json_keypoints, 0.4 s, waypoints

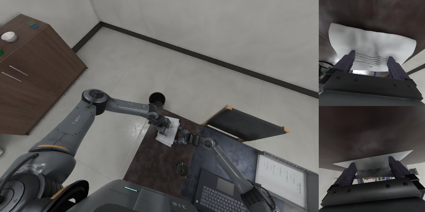R 344 -75 779, 13 69 -71, -98 18 0, 94. L 364 -8 810, -4 -39 -92, 100 -10 0, 94. Base. Head 15 69. Camera 214 14 1657, 35 9 -93, 26 -97 0
{"right": {"points": [329.0, -157.9, 864.8, 400.2, -85.3, 779.3, 288.1, -65.0, 779.1]}, "left": {"points": [368.0, 38.6, 919.9, 420.1, -13.8, 809.6, 307.0, -2.8, 809.5]}, "base": [0.0, 0.0, 0.000], "head": [0.260, 1.200]}

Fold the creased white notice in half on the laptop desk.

{"right": {"points": [328.1, -157.2, 863.0, 399.5, -85.0, 777.4, 287.3, -64.7, 776.8]}, "left": {"points": [367.5, 39.5, 915.7, 419.8, -12.8, 805.4, 306.6, -2.0, 805.2]}, "head": [0.262, 1.200]}
